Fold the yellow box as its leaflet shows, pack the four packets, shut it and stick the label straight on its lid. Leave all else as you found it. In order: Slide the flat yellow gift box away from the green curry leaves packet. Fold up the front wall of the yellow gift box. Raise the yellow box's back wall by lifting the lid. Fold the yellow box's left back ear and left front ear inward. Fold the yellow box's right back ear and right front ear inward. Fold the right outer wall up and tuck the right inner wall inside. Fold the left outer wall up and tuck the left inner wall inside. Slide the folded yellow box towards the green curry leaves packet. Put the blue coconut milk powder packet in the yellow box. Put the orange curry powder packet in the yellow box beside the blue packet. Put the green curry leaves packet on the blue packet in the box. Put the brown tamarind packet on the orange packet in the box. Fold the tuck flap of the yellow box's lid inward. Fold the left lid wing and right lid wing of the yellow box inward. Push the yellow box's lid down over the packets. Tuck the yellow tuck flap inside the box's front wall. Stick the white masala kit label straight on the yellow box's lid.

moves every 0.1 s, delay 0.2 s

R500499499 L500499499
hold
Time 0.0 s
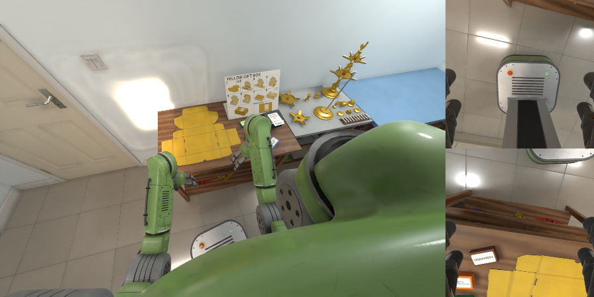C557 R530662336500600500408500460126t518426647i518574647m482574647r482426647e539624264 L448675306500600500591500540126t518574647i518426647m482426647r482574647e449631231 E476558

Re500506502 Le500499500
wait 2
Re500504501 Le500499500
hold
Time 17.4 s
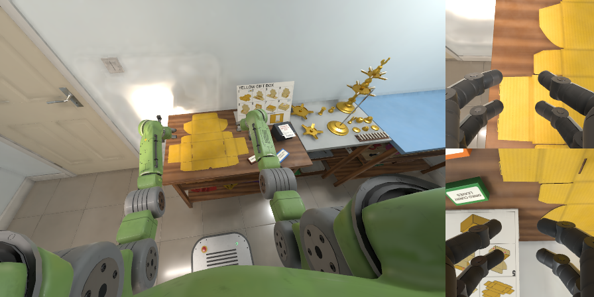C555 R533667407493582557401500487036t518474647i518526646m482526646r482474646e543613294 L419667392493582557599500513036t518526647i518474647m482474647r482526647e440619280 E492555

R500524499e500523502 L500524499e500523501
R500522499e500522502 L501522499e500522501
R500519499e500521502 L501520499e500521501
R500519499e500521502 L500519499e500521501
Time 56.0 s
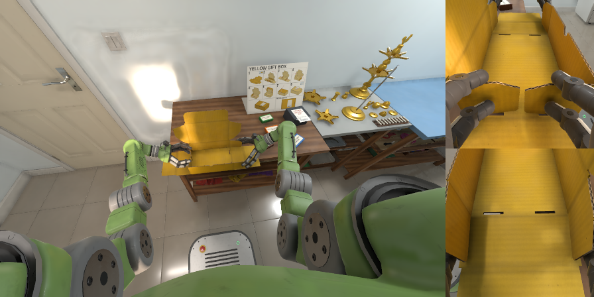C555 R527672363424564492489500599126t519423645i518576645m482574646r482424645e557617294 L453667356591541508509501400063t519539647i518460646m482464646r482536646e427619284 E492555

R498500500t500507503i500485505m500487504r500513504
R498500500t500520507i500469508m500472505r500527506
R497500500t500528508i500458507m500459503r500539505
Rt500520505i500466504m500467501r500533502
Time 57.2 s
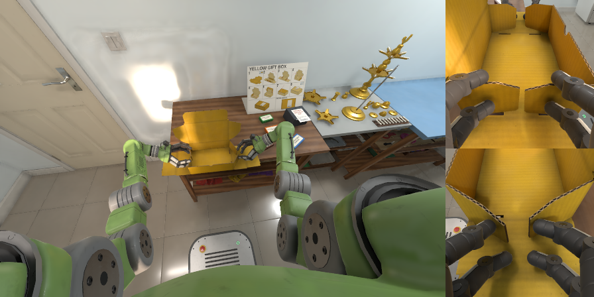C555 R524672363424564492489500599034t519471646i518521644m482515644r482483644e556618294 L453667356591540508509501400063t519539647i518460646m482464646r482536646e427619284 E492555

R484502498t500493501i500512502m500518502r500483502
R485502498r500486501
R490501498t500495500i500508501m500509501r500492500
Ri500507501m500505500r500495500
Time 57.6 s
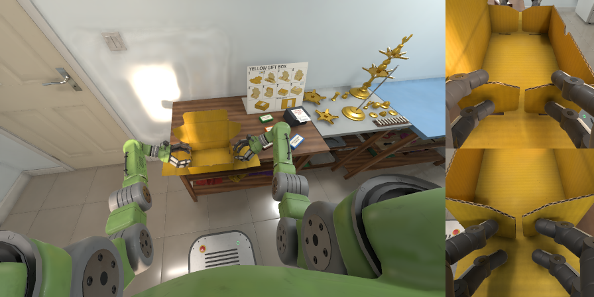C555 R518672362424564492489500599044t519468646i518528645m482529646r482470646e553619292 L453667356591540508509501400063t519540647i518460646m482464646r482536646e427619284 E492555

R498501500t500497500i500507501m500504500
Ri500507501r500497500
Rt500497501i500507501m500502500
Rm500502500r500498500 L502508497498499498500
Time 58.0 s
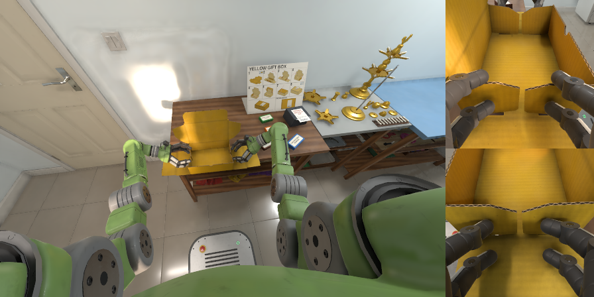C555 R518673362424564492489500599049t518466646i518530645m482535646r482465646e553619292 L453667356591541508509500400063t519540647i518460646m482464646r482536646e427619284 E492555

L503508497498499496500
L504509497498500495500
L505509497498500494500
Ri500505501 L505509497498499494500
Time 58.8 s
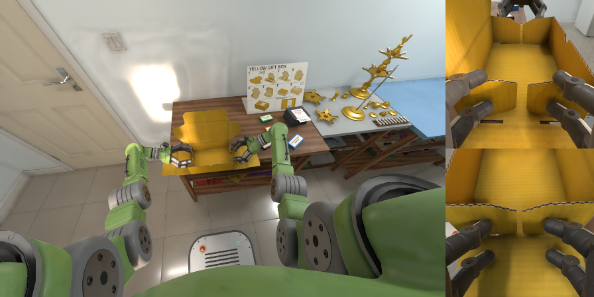C555 R518673362424564492489500599052t518465647i518532646m482536646r482464646e553619292 L455667357595530510510501401067t519541647i518458647m482463646r482538646e425619286 E492555

R500499500 L505510496498499495500
R509497502
R520494504500500501500
R530490505500500503500t500499500i500502500m500502501r500498501
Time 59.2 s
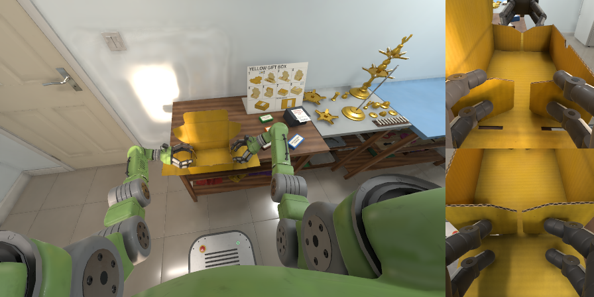C555 R519672362424564492489500599057t518463647i518536646m482536646r482464646e554619293 L456668357597522511511501401067t519541647i518458647m482463646r482538646e425620288 E492555

R535486504499502504500
R540481504500506505500m500501500r500499500e518494501
R543478503500510506500
R545477502500513506500
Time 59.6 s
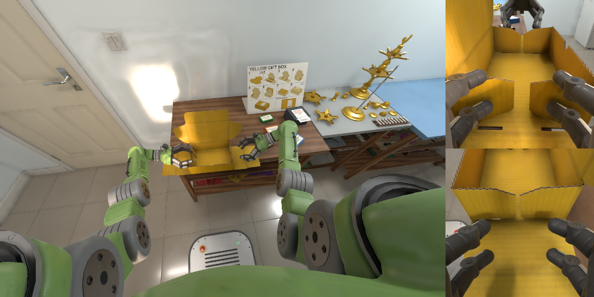C555 R534666364420560495494500600059t518463647i518537647m482538647r482462647e561615295 L456668357597522511511501401067t519541647i518458647m482463646r482538646e425620287 E492555

R545477502501513506500
R539481499506509504500
R530486495513505500500
R517493488524498494500
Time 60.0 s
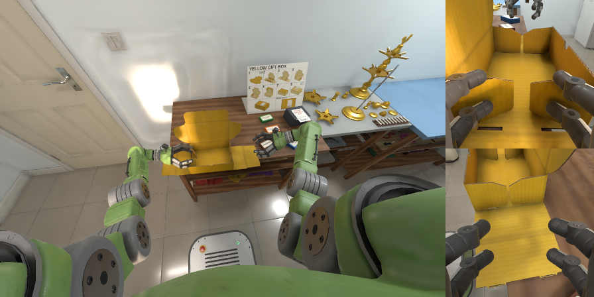C555 R550657365416553510510498599059t518463647i518538647m482538646r482462646e568613291 L456667357597522511511501401067t519541647i518458647m482463646r482538646e425620287 E492555

R507499482534492489500
R502504480538490486500
R501505479539489486500
R501505479539488486500
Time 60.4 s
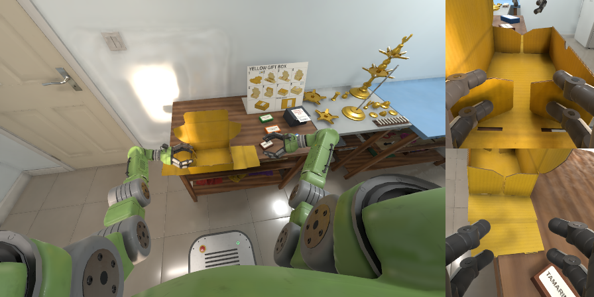C555 R557655360421555527503458591059t518463647i518538647m482538646r482462646e563621276 L456667357597522511511501401068t519541647i518458647m482463646r482538646e425620287 E492555

R501506480540488485500
R501506480540489485500
R501506480540489486500
R501506480540488486500
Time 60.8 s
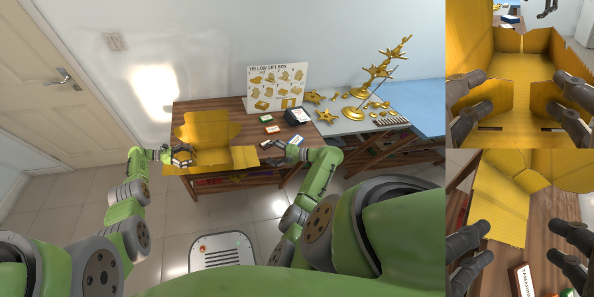C555 R558657352427550546476418552059t518463647i518538647m482538646r482462646e555630261 L456667357597522511511501401068t519541647i518458647m482463646r482538646e425619288 E492555

R502505481537489486500
R501503488524494491500
hold
hold
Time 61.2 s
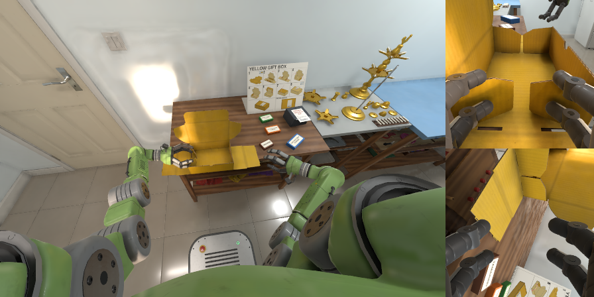C554 R559659344428536559454411498059t518462647i518538647m482538646r482462646e549634253 L456667357597522511511501401067t519541647i518458647m482463646r482538646e425620288 E492555

hold
R500501501
R499504500t500503500i500497500m500497500r500503500
R494519496502505504500t500505500i500495500m500495500r500505500
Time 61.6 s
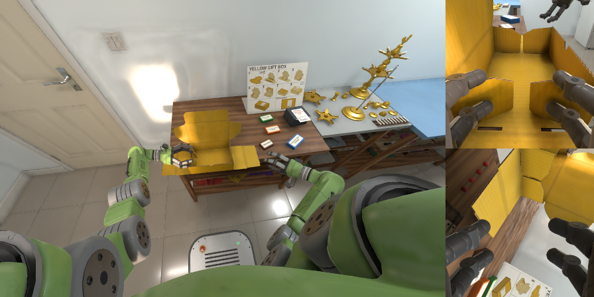C554 R559659343428535560453412495059t518462647i518538647m482538646r482462646e549634253 L456667357597522511511501401067t519541647i518458647m482463646r482538646e425620288 E492555

R490536492504510508500t500505500i500495500m500495500
R489546491504511510500t500505500i500495500m500495500r500505500
R490547494502509510500t500505500i500495500m500495500r500505500
R493548497500505510500i500495500m500495500r500505500
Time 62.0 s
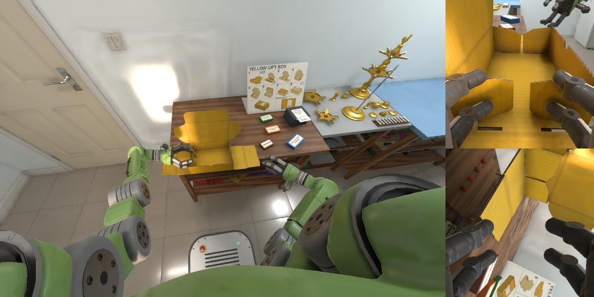C554 R556669341431527567460408496050t518467647i518533647m482533647r482466646e543637248 L456667357597522511512501401067t519541647i518458647m482463646r482538646e425620288 E492555

R495546500499502510500t500506499i500492499m500492499r500508499
R496541506499500509500t500501500i500498500m500498500r500502500
R495534513499500507500
R495516522
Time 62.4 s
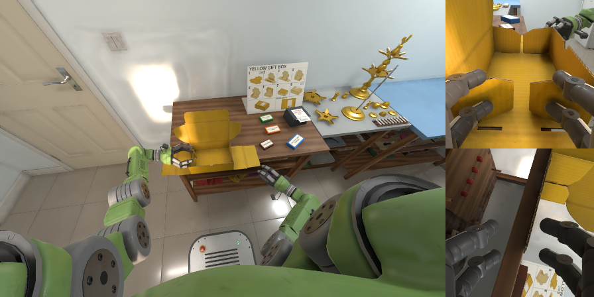C554 R553688341432516571475403497037t518474646i518526646m482526646r482474646e548641252 L456667357597522512512501401067t519541647i518458647m482463646r482537646e425620288 E492555

R495498527
R496483519499500497500i500501500
R496474506499500496500
R491472499500501494500
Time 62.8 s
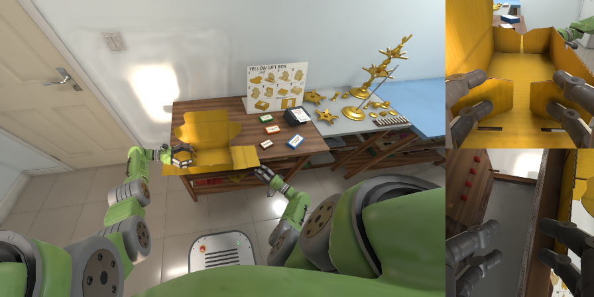C555 R551692350431513571479402497039t518472647i518527647m482527646r482473646e552641257 L456667357597522511511501401067t519541647i518458647m482463646r482538646e425620288 E492555

R485473498501500492500
R480476498501499490500m500501500
R479475498501498489500
R479476498501497489500
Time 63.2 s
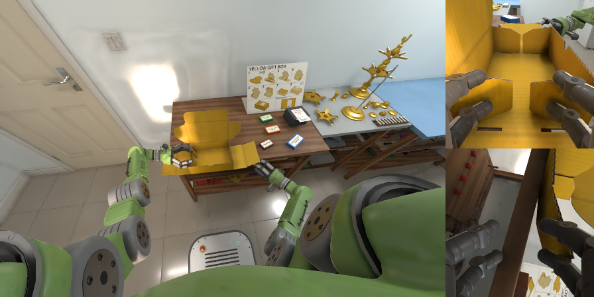C554 R547681350433520571469405497040t518472647i518528647m482527646r482472646e544639248 L456667357597522511511501401068t519541647i518457647m482463646r482538646e425620288 E492555

R479477500500494489500
R480479506501486486500i500502501
R482480512502478484500i500503501
R483481518499475487500
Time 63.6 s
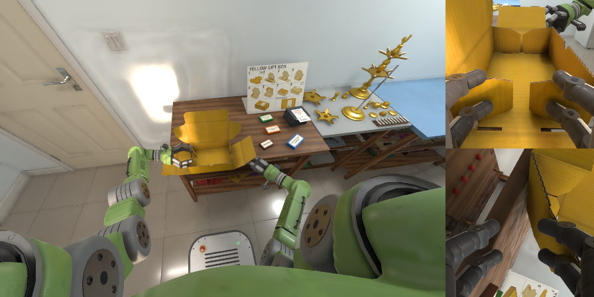C554 R539672349432531567454412494038t518472647i518526646m482528646r482472646e543637245 L456667357597522511511501401068t519541647i518457647m482463646r482537646e425620288 E492555

R483483522494476490500
R483484524490480494500i500503500
R483486523487484497500
R482487520484490501500
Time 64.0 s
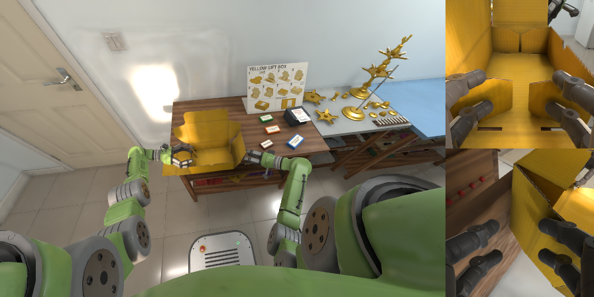C555 R531664356420546540444420479039t518472647i518527647m482528646r482472646e551634264 L456667357597522512512501401067t519540647i518457646m482463646r482537646e425620288 E492555

R481487516483494503500
R480492507486497503500
R479496501490497503500i500503501
R478501498494497501500
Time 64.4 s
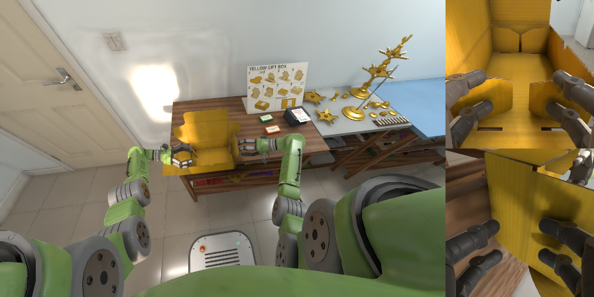C555 R522659363415550516448415491039t518472647i518527646m482528646r482472646e554628279 L456667357597522512512501401067t519541647i518458646m482463646r482537646e425620287 E492555

R478505498496496498500
R482508498498496491500i500508502
R486509499500497484500i500509502
R490510499501498481500
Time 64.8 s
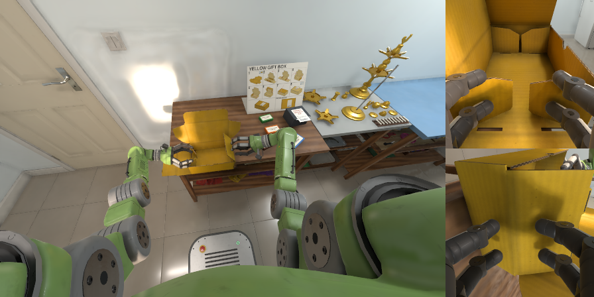C555 R514660362416554507445416494039t518472647i518527646m482528646r482472646e552627282 L456667357597522512512501401067t519541647i518458646m482463646r482537646e424620287 E492555

R492513499501499480500
R495515499502499480500i500502501
R496516499502500481500i500499501
R495515499502500480500i500497501
